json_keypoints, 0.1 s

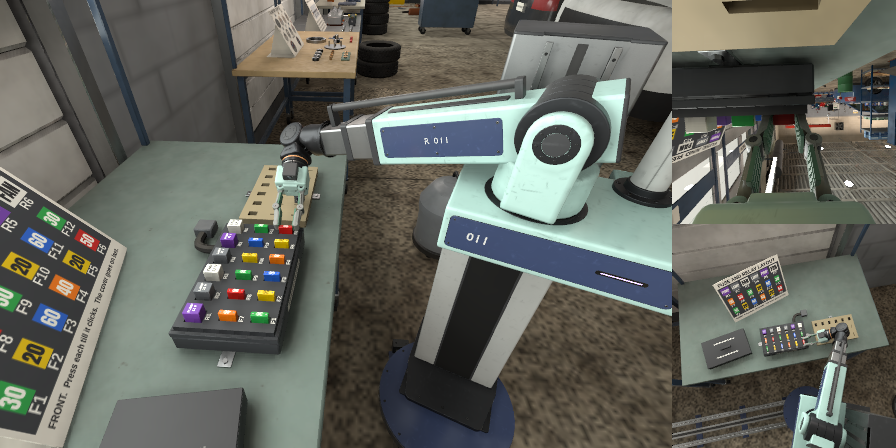R 162 -446 77, 84 35 -42, -38 92 0, 28. Base. Camera 646 -88 537, -71 -35 -62, -44 90 0
{"arm": {"points": [60.8, -487.5, 127.0, 170.9, -468.2, 77.2, 152.7, -423.9, 77.1]}, "base": [0.0, 0.0, 0.000]}

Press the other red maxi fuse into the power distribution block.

{"arm": {"points": [61.4, -488.4, 128.5, 173.4, -474.8, 77.7, 150.5, -419.2, 77.7]}, "base": [0.2, 0.1, 0.000]}
